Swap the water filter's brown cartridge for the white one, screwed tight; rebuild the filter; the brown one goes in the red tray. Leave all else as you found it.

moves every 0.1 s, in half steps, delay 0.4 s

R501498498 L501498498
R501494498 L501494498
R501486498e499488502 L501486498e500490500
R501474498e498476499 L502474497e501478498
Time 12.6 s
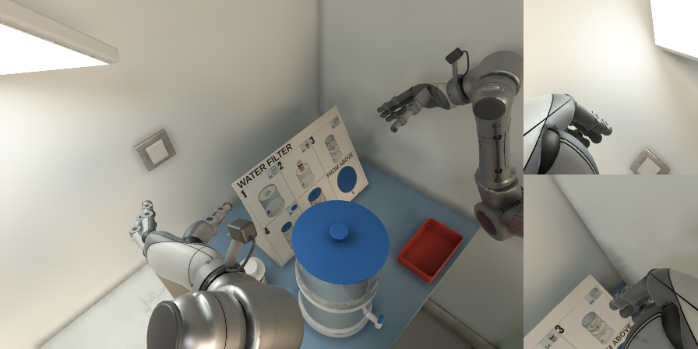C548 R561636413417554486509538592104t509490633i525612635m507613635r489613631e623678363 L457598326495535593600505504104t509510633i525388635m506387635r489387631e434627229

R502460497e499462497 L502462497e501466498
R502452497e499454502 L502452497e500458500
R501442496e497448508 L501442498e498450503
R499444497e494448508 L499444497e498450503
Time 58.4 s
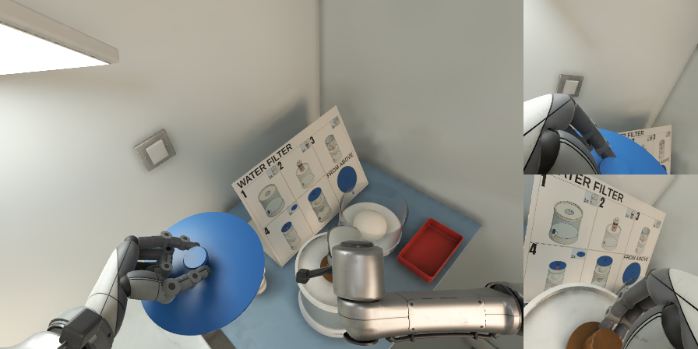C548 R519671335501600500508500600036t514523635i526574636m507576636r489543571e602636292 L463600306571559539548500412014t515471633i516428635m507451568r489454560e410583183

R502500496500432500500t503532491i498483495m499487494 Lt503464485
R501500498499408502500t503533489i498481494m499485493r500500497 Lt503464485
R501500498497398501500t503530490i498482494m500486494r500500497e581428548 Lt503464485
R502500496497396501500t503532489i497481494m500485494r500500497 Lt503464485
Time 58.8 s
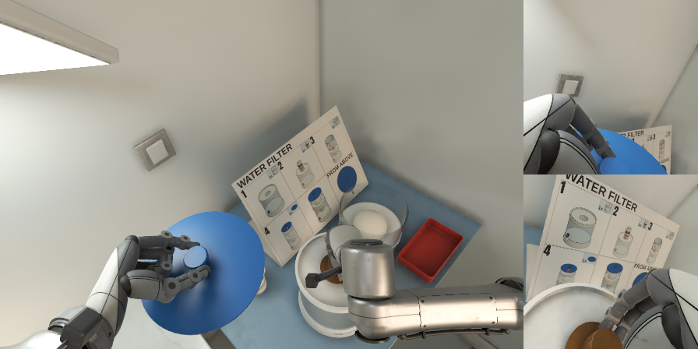C548 R519671335501600500492500600033t514524634i526574636m507572636r489543571e607634293 L463600306571559539548500412014t515471633i516428635m507451568r489454560e410583183

R502500496499396502500t503535487i497479493m500484493r500500497 Lt503464485
R502500495499396502500t503537486i497478493m499483492r500501497 Lt503464485
R502500495497398501500t503537486r500501497 Lt503464485
R504502495496400500500t503536486r500501497 Lt503464485
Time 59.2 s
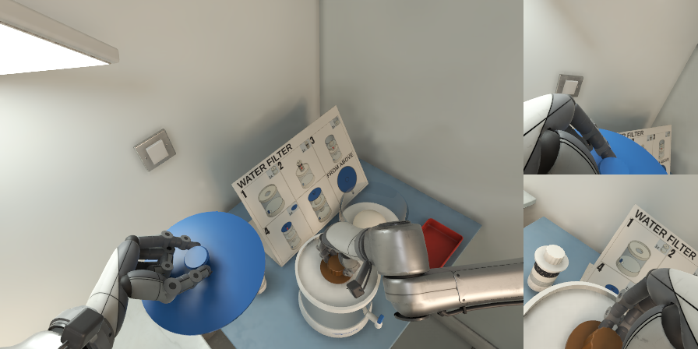C548 R519671336501600500435501576030t515526634i526574636m506572635r489544567e621624301 L463600306571559539548500412014t515471633i516428635m507451568r489454560e410583183

R505502498496404500500t503536486r500501498 Lt503464485
R505502498498408499500t503536486 Lt503464485
R505500498499406497500t502536486i498477492r500502499 Lt503464485
R505500498498400499500t502535487 Lt503464485
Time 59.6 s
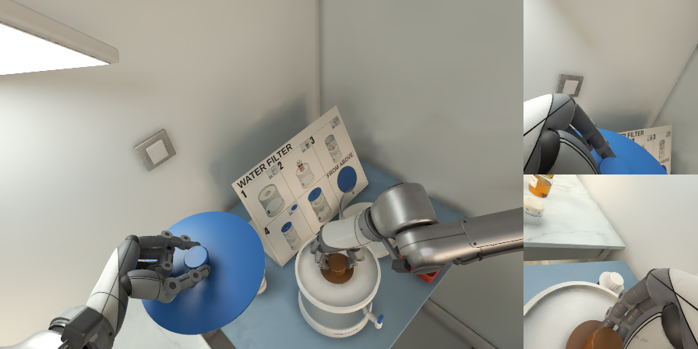C548 R518671335501600501401501512030t515527634i525574636m505572635r489545563e628603313 L463600306571559539548500412014t515471633i516428635m507451568r489454560e410582183

R505500498498396499500t502535487 Lt503464485
R506500496499394497500t502535487 Lt503464485
R506502496499394497500t502535487 Lt503464485
R505502498500396496500t501535486 Lt503464485
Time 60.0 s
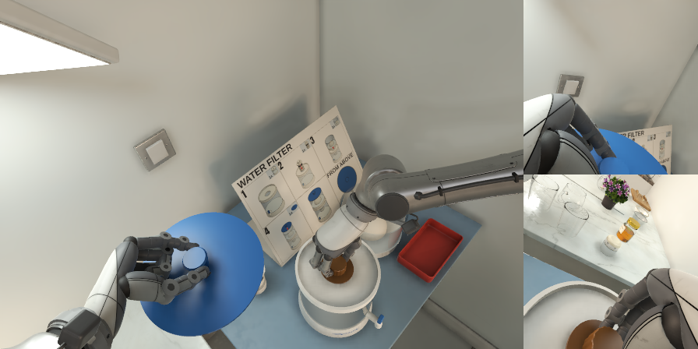C548 R518671336500600501414501448030t515527634i525574636m505572635r489546561e617588322 L462600306571558539548500412014t515471633i516428635m507451568r489454560e410582183

R505500498500414496500t501535486m501483493 Lt503464485
R507496499500440496500t501536486e425494492 Lt503464485
R508492502499464497500t501536486 Lt503464485
R508488502501476498500t501536486 Lt502464485
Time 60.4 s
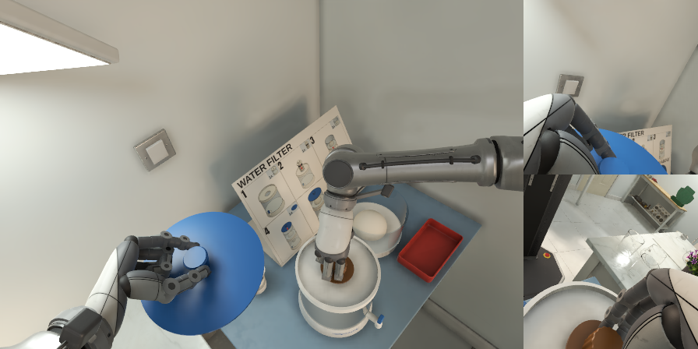C548 R518671335498600500471500404030t515527634i526574635m505572635r489547560e598591323 L463600306571559539548500412014t515471633i516428635m507451568r489454560e410582183

R506484501501482498500t501536486 Lt502464485
R505480498501490498500t501536486 Lt502464485
R503484499501496498500t501536486 Lt502464485
R503490499t501536486 Lt502464485
